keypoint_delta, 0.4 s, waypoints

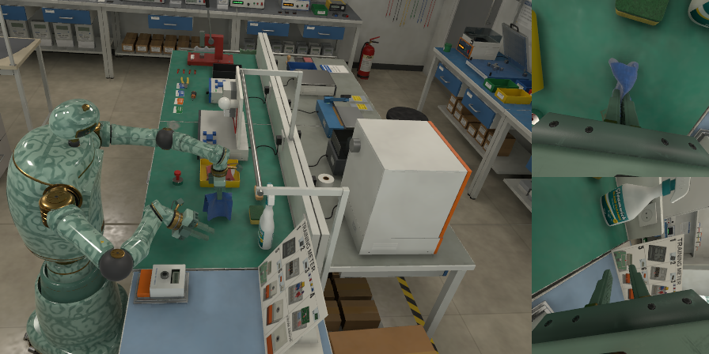R -103 1138 1200, 86 50 11, 50 -87 4, 30. L -86 1189 1493, 4 100 1, 11 1 -99, 4. Base. Camera 2107, 6 58 81, 100 -9 0

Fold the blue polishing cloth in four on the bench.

L499510516501498494502500485 B500500500
